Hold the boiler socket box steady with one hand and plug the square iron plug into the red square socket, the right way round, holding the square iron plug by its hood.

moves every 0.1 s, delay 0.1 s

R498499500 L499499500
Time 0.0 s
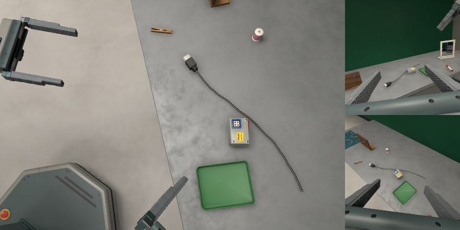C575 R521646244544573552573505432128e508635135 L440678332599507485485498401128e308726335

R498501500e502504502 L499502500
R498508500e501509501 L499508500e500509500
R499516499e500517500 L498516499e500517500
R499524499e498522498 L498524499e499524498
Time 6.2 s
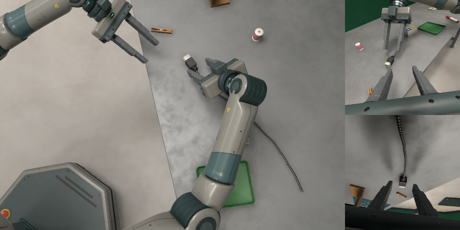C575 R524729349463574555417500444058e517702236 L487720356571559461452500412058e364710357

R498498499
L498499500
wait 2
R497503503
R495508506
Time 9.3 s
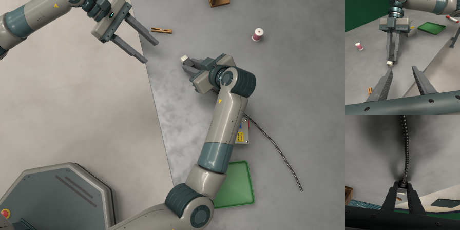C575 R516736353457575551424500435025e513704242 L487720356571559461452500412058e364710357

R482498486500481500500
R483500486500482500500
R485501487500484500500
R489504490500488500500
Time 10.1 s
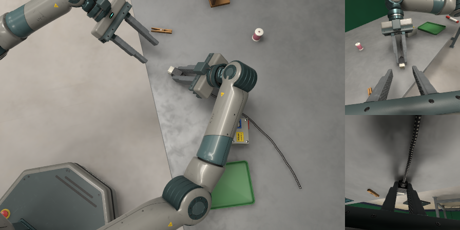C575 R507738346442574533451500413025e512702247 L487720356571559461452500412058e364710357

R499500499
hold
hold
hold
R499498499501500500525
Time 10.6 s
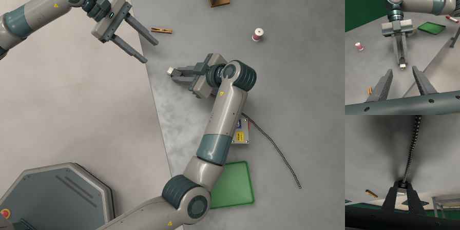C575 R507738346442575532451500413025e512702247 L487720356571559461452500412058e364710357

hold
hold
R498499500
R499499500
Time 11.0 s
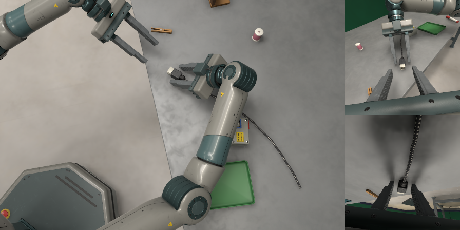C575 R507738346442574533451500413050e512702246 L487720356571559461452500412058e364710357

R500496499 L498498498500501500500
R503492497 L498498497500501499500
R506486495 L499499495501501499500
R509481493 L501502494501501499500
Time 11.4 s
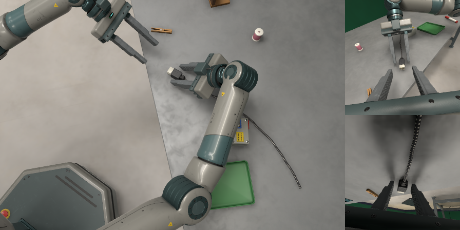C575 R508737345442574533452500413050e512702246 L487719356571559461451501413058e364710357

R512475492 L504507493501501499500
R515470491499500499500 L508511493
R516464492499500498500 L510514494500500500500
R515461493498501496500 L511514495
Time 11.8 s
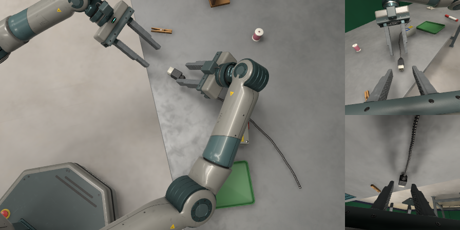C575 R513728343442575532451500413050e514697246 L489722354571558461451502413058e364712356

R513461495498502495500 L510514496499499501500
R510464496497502495500 L509512498
R507472498497502496500 L507509498499499501500
R504480499 L505506499
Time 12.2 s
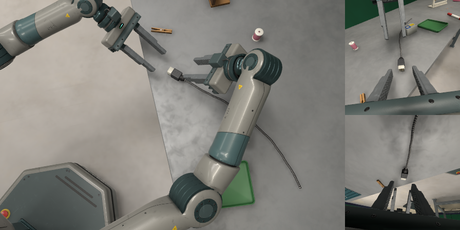C575 R518715341447579531450501414050e516688247 L493728353571559461451500413058e368713353

R501489500
hold
hold
hold
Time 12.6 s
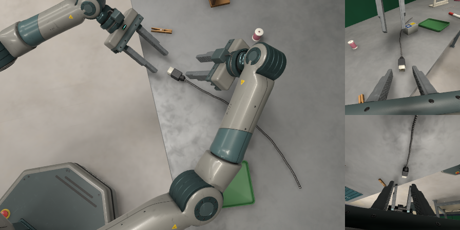C575 R519711341448580531449500414050e516683248 L494729352570559461451500413058e369713353

hold
L503503498500501500500
L508507495500502500500
L515513491500503500500
R499499499 L520516489500503500500
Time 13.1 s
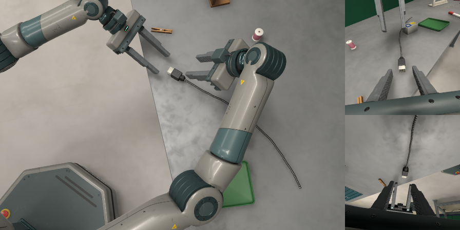C575 R519711341448580531449500414050e516683248 L496731352570559459450500413058e371713352

L520517489500503500500
L517514489
L511510492
L506506495
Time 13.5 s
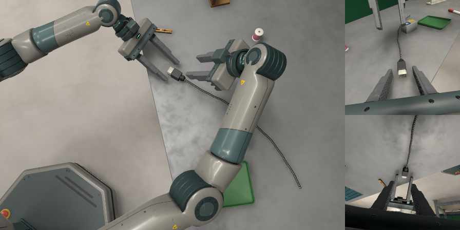C575 R519712341448580531449500414050e516683248 L503737348568559457447499415058e378713347

L503502497
hold
hold
hold
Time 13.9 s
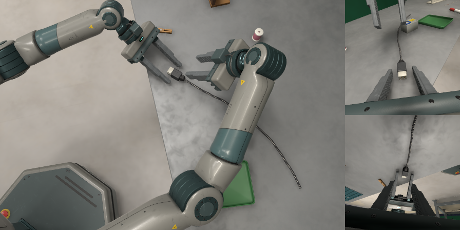C575 R519712341448580531449500414050e516683248 L505738347568559457447499415058e380713346

L498498500501500499460
L498499500501500499460
L498499500500500500460
L499499499500500500490
L499499500500500500490
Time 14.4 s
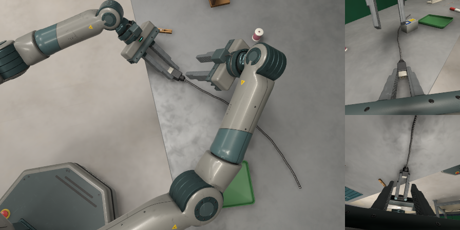C575 R519711341448580531449500414050e516683248 L505738347569559457447500415025e380713346

L499499500500500500490
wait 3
L498499499
hold
hold
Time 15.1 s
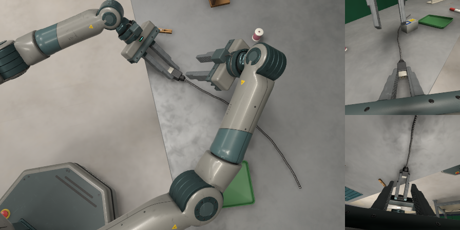C575 R519712341448580531449500414050e516683248 L505738347568559457447500415025e380713346

hold
R499498499500501499500 L499493500
R500498500 L499486499
R501498500499501498500 L499477499501500499500
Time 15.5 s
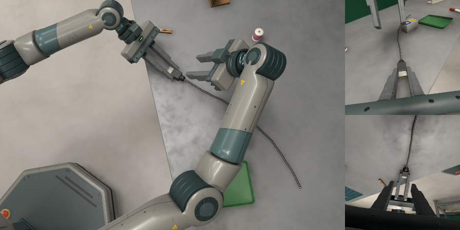C575 R519711341449580531448500414050e516684248 L505737347568559457447500415025e380713346

R501497501 L499472499503499499500e501492503
R502496501498501497500 L499472499507498497500
R503496501498501497500 L499476498510497496500
R505496501498502496500 L500484498514496494500
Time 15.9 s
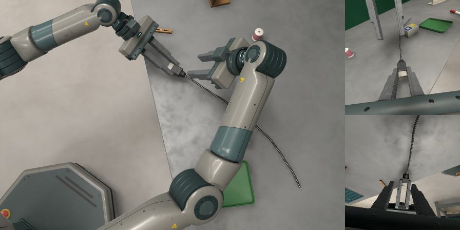C575 R520711342451582530448500415050e516682248 L505729347570560462449506414025e379710348

R505496501498502496500 L500491498516496493500
R505496501498501496500 L501496498518497492500
R504497501498501497500 L502497498519497492500
R504497500498502497500 L502497498520498493500
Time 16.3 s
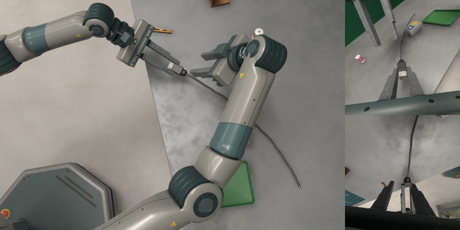C575 R522710342455585529446500416050e516679250 L506726346577560478454527416025e375712350

R504496500498502496500 L503496498520498493500
R504496500498502496500 L504495498520499494500
R504496501498501496500 L505496499520500494500
R504497501498501497500 L506495499521501494500
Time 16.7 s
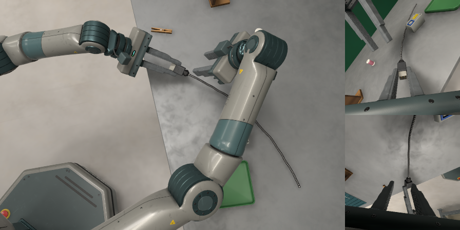C575 R525709342459587528444500417050e515677251 L507725346582558494459551425025e372714351

R504496500498501497500 L506494500521502494500
R504496499498502496500 L507494499520503495500
R504496499498502496500 L508493500520504495500
R504496500498502496500 L509493500520505495500
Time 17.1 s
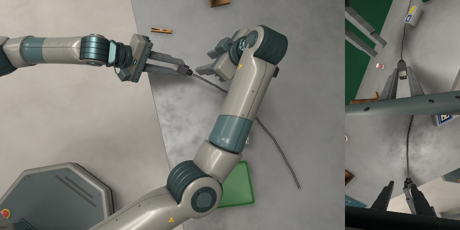C575 R527708343463589526443500418050e515675252 L510723346585552506461571442025e372714350

R504496500498502497500 L509492500520506495500
R503496500499501496500 L510492500520507495500
R504496499499501496500 L511492500519508495500
R504497498498501496500 L512492500519509494500
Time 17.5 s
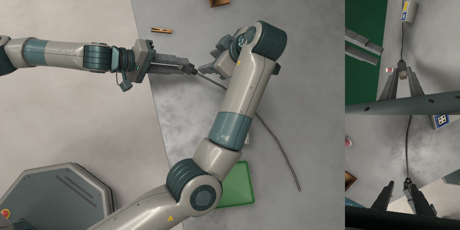C575 R529707343468591525442501419050e514673253 L514721346589545512462585465025e373713350

R504496498498502497500 L512492501518509494500
R503496499498502497500 L512492502518510494500
R503496499498502496500 L513491501517510494500
R503496499498501496500 L514490501517511493500
